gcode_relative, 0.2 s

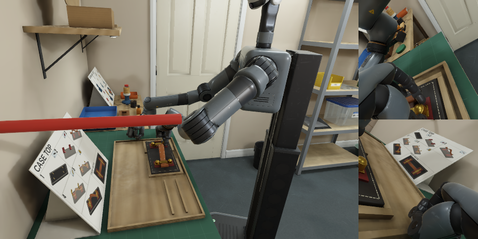R 650 -20 830, 13 40 -91, 29 86 42, 0, tips 35 64 80, 22 19 96, 6 44 75, -13 40 67. L 468 2 865, 3 -3 -100, -63 77 -4, 6, tips 14 -31 123, 25 -62 124, 6 -45 63, -14 -43 57. Base. Camera 218 1036 1440, 15 -91 -38, -98 -19 5

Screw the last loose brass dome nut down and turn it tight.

T1 G91 G1 X0.0 Y0.0 Z0.0 A0.0 B0.0 C0.0 S0.8
T1 M100 (index) 0.0 -1.0 0.0
T2 G91 G1 X0.0 Y0.0 Z0.0 A0.0 B0.0 C0.0 S7.5
T2 M100 (thumb) 0.8 1.2 0.1
T2 M100 (middle) 0.0 0.5 1.5
T2 M100 (ring) 0.0 0.5 1.0
